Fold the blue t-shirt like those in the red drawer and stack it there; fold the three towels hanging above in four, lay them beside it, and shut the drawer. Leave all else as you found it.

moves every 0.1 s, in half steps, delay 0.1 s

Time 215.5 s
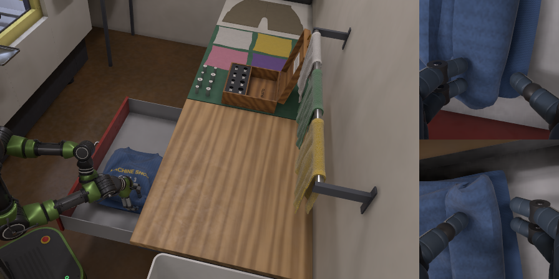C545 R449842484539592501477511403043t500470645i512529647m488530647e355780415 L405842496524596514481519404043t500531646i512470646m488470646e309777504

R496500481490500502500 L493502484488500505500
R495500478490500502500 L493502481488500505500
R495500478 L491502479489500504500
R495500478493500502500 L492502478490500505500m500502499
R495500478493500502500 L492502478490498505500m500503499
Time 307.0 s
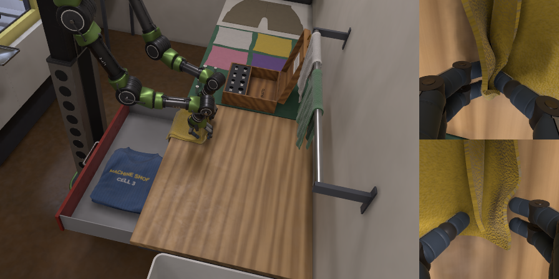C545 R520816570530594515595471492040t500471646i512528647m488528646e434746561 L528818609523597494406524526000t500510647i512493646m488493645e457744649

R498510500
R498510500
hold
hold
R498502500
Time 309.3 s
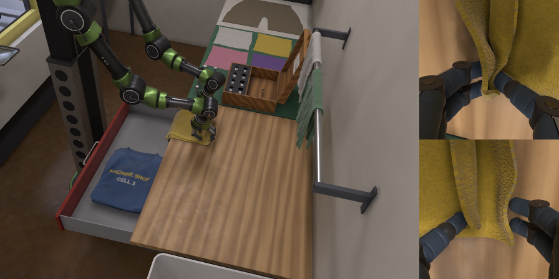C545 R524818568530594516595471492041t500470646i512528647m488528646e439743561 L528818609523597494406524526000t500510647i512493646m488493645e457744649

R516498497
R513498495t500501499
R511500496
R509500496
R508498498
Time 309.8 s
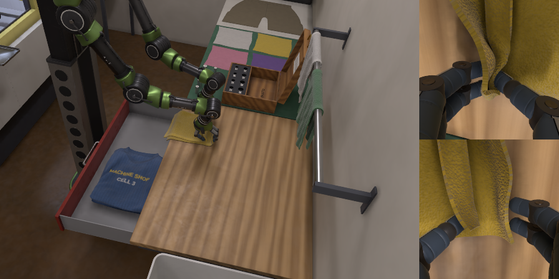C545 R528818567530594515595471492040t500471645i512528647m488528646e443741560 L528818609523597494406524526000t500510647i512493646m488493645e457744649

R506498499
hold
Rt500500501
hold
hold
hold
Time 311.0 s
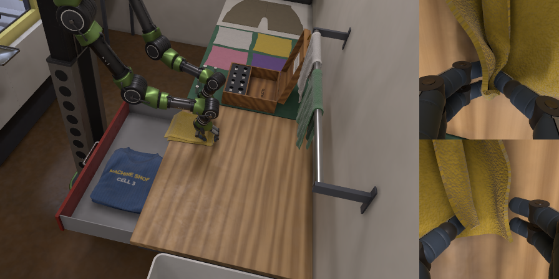C545 R529817567537592515593464491039t500472646i512528647m488528646e439743560 L528818609523597494406524526000t500510647i512493646m488493645e457744649

R492494500500502471500
R492494500500502471500
R492496500500502471500
R492496500500502473500t500499499
R492496500502502479500
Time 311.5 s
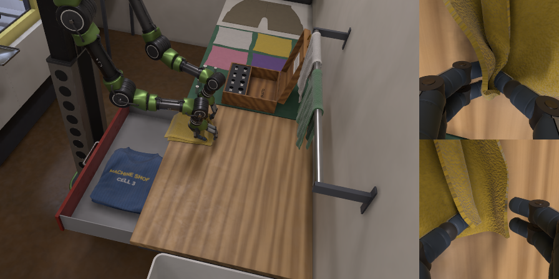C545 R528816567554583515584447490039t500472646i512528647m488528646e426749561 L528818609523597494406524526000t500510647i512493646m488493645e457744649

R494496501501502484500
hold
hold
Rt500500501
R498498500
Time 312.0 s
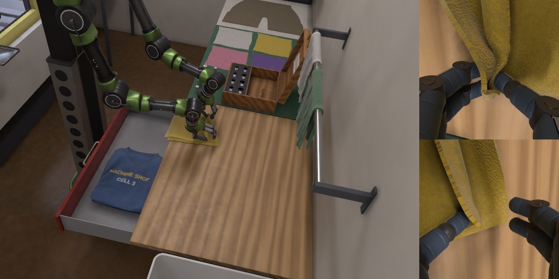C545 R527816567563576514578438489040t500471645i512528647m488528646e420752561 L528818609523597494406524526000t500510647i512493646m488493645e457744649

hold
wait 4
R500502502501498504500t500506500i500495500m500496500
R503506503500498510500
R503508503499498516500i500495500m500496500
R499508504498498519500t500506500i500495500m500496500
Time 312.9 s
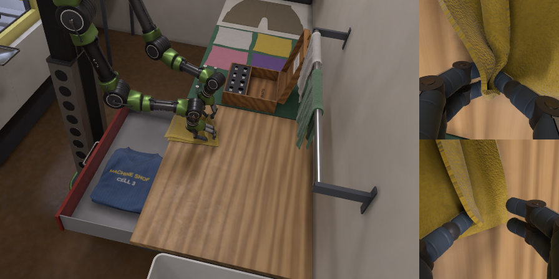C545 R527816567562577515579439489034t500475646i512525647m488526646e421751561 L528818609523597494406524526000t500510647i512493646m488493645e457744649

R498504502498496519500t500505500i500495500m500496500
R497504503500496518500t500505500i500495500m500496500
R497504503500496518500t500505500i500495500m500496500
R494504501500496518500t500505500i500495500m500496500
R494504501498496519500t500505500i500495500m500496500
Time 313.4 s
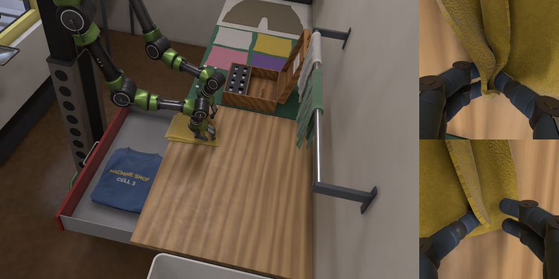C545 R527818568549586516587452491019t500483646i512518647m488520646e429748561 L528818609523597494406524526000t500510647i512493646m488493645e457744649

R494504501498496519500t500505500i500495500m500496500
R495504503498498519500t500505500i500495500m500496500
R495502503500498518500t500505500i500495500m500496500
R492502502t500505500i500495500m500496500
R492500502t500505500i500495500m500496500
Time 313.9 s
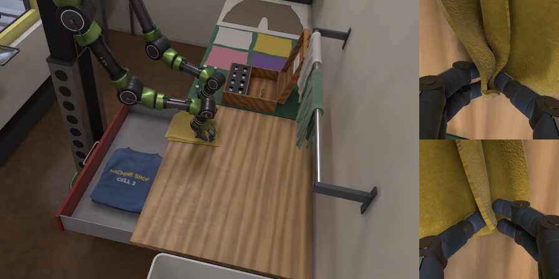C545 R526819568537592516593464494005t500491645i512511647m488514646e436745561 L528818609523597494406524526000t500510647i512493646m488493645e457744649

R492502500t500505500i500494500m500496500
R494500501t500505500i500494500m500495500
Rt500506500i500493499m500495500
R496500501t500502499i500496498m500494499
Rm500493499
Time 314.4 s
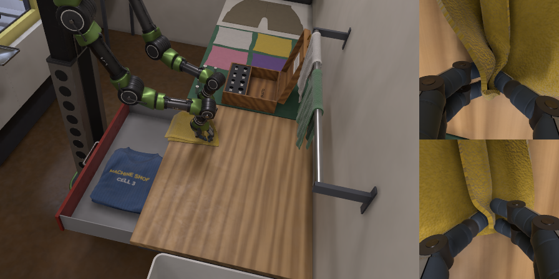C545 R525819568535592516594465494000t500494647i512510649m488512648e437745561 L528818609523597494406524526000t500510647i512493646m488493645e457744649

Rm500492499
Rm500492499
Rm500492499
Rt500504499m500495498
Rt500513494i500489496m500489495
Rt500522488i500482492m500482490
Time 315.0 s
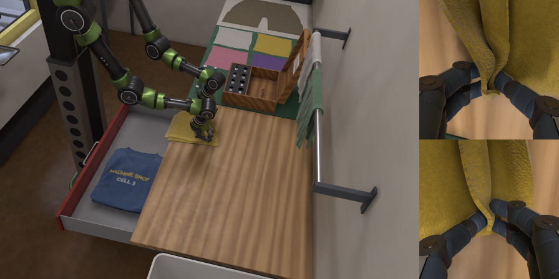C545 R525819568535592516594465494000t500493646i512508647m488507648e437745561 L528818609523597494406524526000t500510647i512493646m488493645e457744649

Rt500527483i500478488m500477487
Rm500478488
Ri500479489
Rt500525485
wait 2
R498492500
R498486500
R498478500500500498500
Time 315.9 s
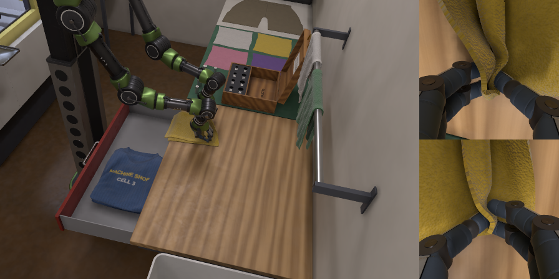C545 R525819568535592516594465494000t500495645i512507647m488505647e437745561 L528818609523597494406524526000t500510647i512493646m488493645e457744649

R498472500499500496500
R498466500
R498462500499500494500
R500460500
R500460500499500494500
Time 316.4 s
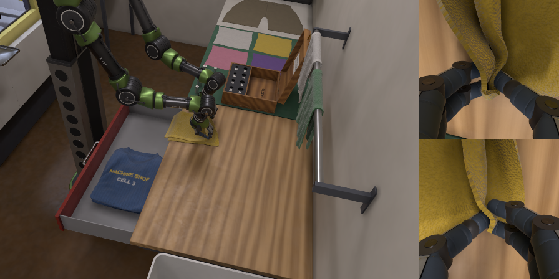C545 R525814568537591516593463494000t500495645i512507647m488505647e434746561 L528818609523597494406524526000t500510647i512493646m488493645e457744649

R504460499499502496500
R506460499497502497500
R512460498497502497500 Li500520491
R515464495497502497500
R521478492498504500500
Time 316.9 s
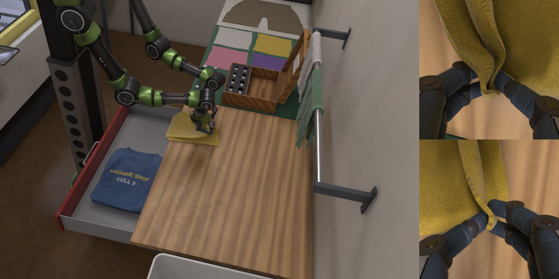C545 R526806568540591514592461494000t500495645i512507647m488505647e433747561 L528818609523597494406524526000t500510647i512493646m488493645e457744649

R523494491497504505500
R522510489498502509500
R520520490498502511500
R518528490499500513500
R514532491499500513500
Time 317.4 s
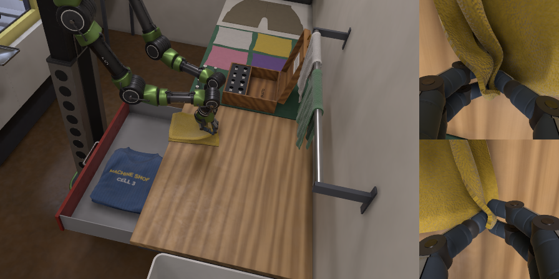C545 R530805567537592513593464493000t500495645i512507647m488505647e439743561 L529818609524597493406524525001t500510647i512492646m488493645e457744648

R512534491497500515500
R510534492497502515500
R509532494497502515500
R507530494499500515500
R503524497499500513500
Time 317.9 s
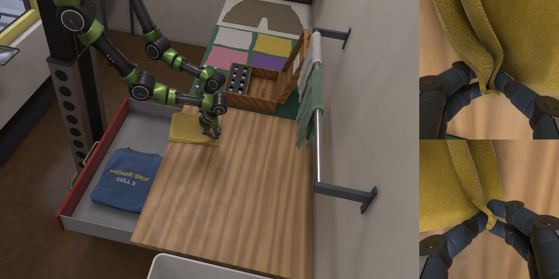C545 R533812566528595511596472493000t500495645i512507647m488505647e450737561 L529818609524597494406524525001t500510647i512492646m488493645e457744648

R502518498
R498512498499500504500
R497504497
hold
hold
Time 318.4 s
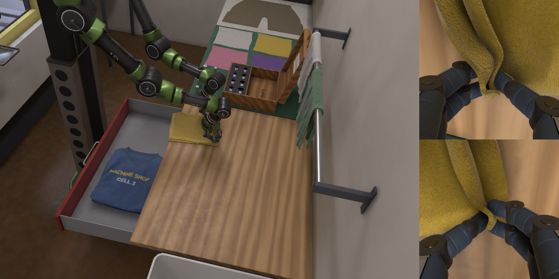C545 R534817566522597511598479493000t500495645i512507647m488505647e457731561 L529818609524597494406524525000t500510647i512492646m488493645e457744649

R498498500 L498498500
hold
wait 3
R496498501 L498498500
hold
hold
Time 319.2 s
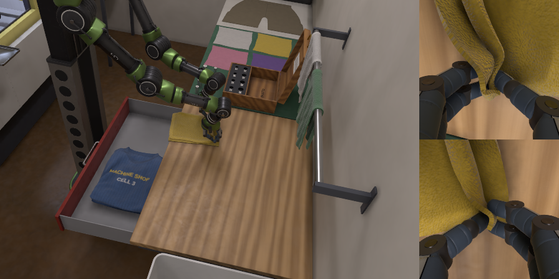C545 R534817566522597511598479493000t500495645i512507647m488505647e457731561 L529818609523597494406524525000t500510647i512492646m488493645e457744648

R498498498
Rt500524485i500480490m500481490 Li500520491m500517492
Rt500514491i500489494m500490494 Lt500484491i500509496m500506497
Rt500493498i500507499m500508499 Lt500509498i500487500m500485501
Rt500478500i500519500m500520500 Lt500522499i500472501m500474502
Rt500477501i500523501m500523501 Lt500526500i500472501m500474502
Rt500480502m500521501 Lt500524500i500477500m500477500
Rt500492500i500508500m500510500 Lt500515499i500490499m500488499
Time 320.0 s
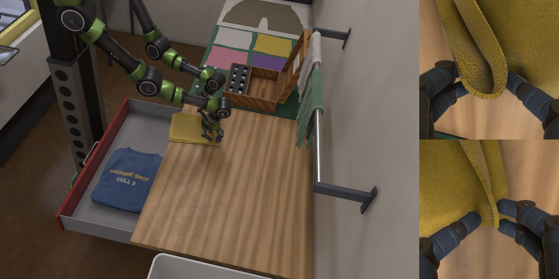C545 R534817566522597510598479493024t500479645i512520647m488519646e457731561 L529818609523597494406524526038t500527646i512472647m488474647e457744648

Rm500503500 Lt500510499m500494500
Lt500507499m500499500
Rm500499500
Lt500503500
Lt500501501
